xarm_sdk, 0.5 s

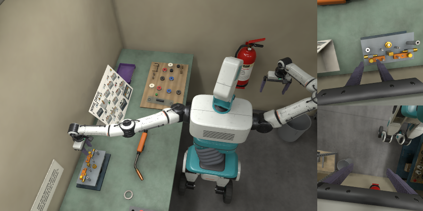R 382 -335 219, 0 0 -100, 0 100 0, 128. L -180 792 128, 0 0 -100, -100 -2 0, 49. Base. Camera -773 105 1600, 55 17 -82, 19 -98 -7
right.set_servo_cartesian([381.9, -335.4, 218.7, -180.0, 0.0, 180.0])
right.set_gripper_position(850)
left.set_servo_cartesian([-180.2, 792.3, 127.6, -179.8, -0.1, -88.8])
left.set_gripper_position(323)
base.move(0.0, 0.0, 0.0)

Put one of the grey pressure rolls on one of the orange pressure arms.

right.set_servo_cartesian([381.8, -335.6, 218.7, -180.0, 0.0, 180.0])
left.set_servo_cartesian([-93.1, 737.9, 142.2, -179.7, -0.1, -88.8])
base.move(-0.1, 0.0, 0.0)
